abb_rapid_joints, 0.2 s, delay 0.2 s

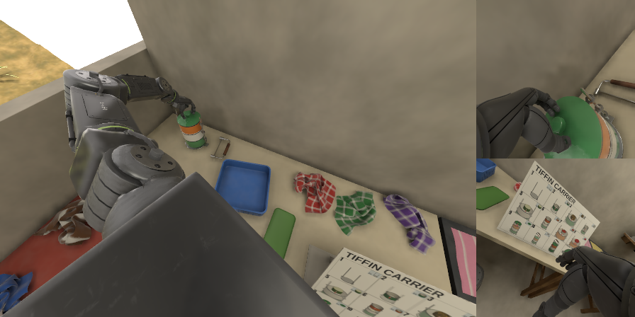R joints 27 118 -133 133 -88 -46 150, 59 -399 988, 0 0 -100, 100 0 0, 81, tips 13 -10 103, 18 89 104, 3 90 105, -11 90 102, -24 88 86. L joints 41 89 -76 60 134 -31 -46, 380 691 1006, -6 2 -100, -99 -14 6, 42, tips 12 -11 104, 20 -66 105, 5 -66 105, -9 -34 56, -18 -33 50. Torso joints 884. Base. Head 45 55. Camera 102 52 1543, 40 40 -82, 71 -71 0
T_ROB_R: MoveAbsJ [27.3,117.6,-133.0,133.3,-87.8,-46.0,149.8], vmax, fine, tool0;
T_ROB_R: g_MoveTo 80.6;
T_ROB_R: Set_thumb [12.5,-10.4,103.3];
T_ROB_R: Set_index [17.7,89.0,104.3];
T_ROB_R: Set_middle [3.3,89.6,105.3];
T_ROB_R: Set_ring [-10.5,89.9,102.2];
T_ROB_R: Set_little [-23.7,87.9,85.8];
T_ROB_L: MoveAbsJ [41.1,89.4,-75.8,59.9,134.4,-31.3,-45.5], vmax, fine, tool0;
T_ROB_L: g_MoveTo 42.3;
T_ROB_L: Set_thumb [12.3,-11.4,104.4];
T_ROB_L: Set_index [19.8,-66.3,105.1];
T_ROB_L: Set_middle [5.0,-66.5,104.8];
T_ROB_L: Set_ring [-8.5,-34.0,55.5];
T_ROB_L: Set_little [-18.3,-33.0,50.0];
Set_torso [883.6];
Set_base [0.0,0.0,0.0];
Set_head [45.0,55.1];

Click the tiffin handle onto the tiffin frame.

T_ROB_L: MoveAbsJ [42.6,92.9,-73.2,63.6,128.9,-34.2,-40.3], vmax, fine, tool0;
T_ROB_L: g_MoveTo 42.2;
T_ROB_L: Set_thumb [12.4,-10.7,104.4];
T_ROB_L: Set_index [19.7,-66.1,105.0];
T_ROB_L: Set_middle [4.9,-66.5,104.9];
T_ROB_L: Set_ring [-8.5,-34.0,55.6];
T_ROB_L: Set_little [-18.0,-33.1,50.0];
Set_base [-0.1,-0.1,0.0];
Set_head [44.9,55.1];
